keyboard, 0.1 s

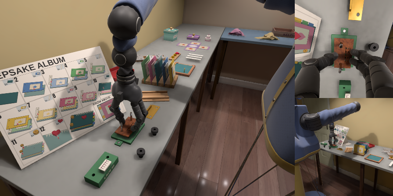R -67 460 551, 1 100 0, 91 -1 -42, 34, tips 0 -29 176, 15 29 178, -15 28 178. Base. Camera 509, 1 54 84, 100 -1 0

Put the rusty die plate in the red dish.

> r2 x15
